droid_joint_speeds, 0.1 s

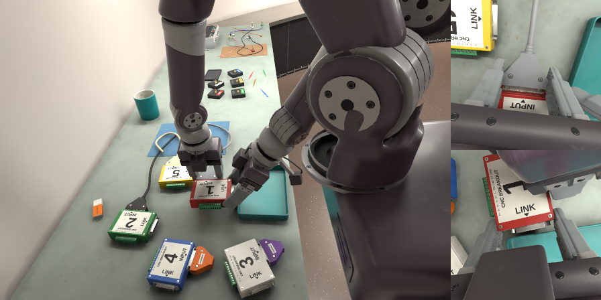R joints -69 73 0 79 -63 -12 47, 237 381 60, 2 57 -82, 100 -4 0, 70. L joints 54 26 56 87 -119 -11 -115, 291 447 59, 20 -2 -98, -3 -100 1, 54. Torso joints 783. Camera -245 310 555, 79 12 -61, 8 -99 -10

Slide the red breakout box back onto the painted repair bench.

[0.00, 0.00, 0.00, 0.00, 0.00, 0.00, 0.00, 0.37, 0.00, 0.00, 0.00, 0.00, 0.00, 0.00, 0.00, 0.53, 0.000]
